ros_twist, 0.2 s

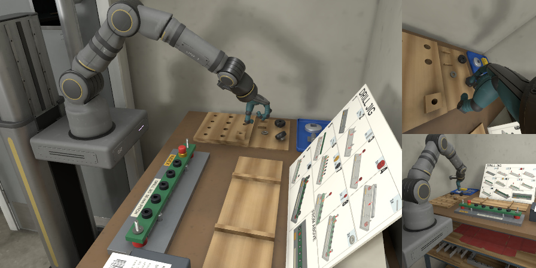R 584 128 75, 0 0 -100, 76 65 -1, 18, tips 13 18 91, 14 61 92, 6 36 62. Base. Camera 666 -793 534, -25 84 -48, 96 26 -4

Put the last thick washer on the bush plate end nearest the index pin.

twist: {linear: {x: 0.054, y: 0.149, z: -0.056}, angular: {x: 0.02, y: -0.01, z: 0.30}}
gripper: {position: 0.018}
thumb: {thumb_x: 0.000, thumb_y: 0.000, thumb_z: 0.000}
index: {index_x: 0.000, index_y: 0.000, index_z: 0.000}
middle: {middle_x: 0.000, middle_y: 0.000, middle_z: 0.000}
cmd_vel: {linear: {x: 0.000, y: 0.000}, angular: {z: 0.00}}
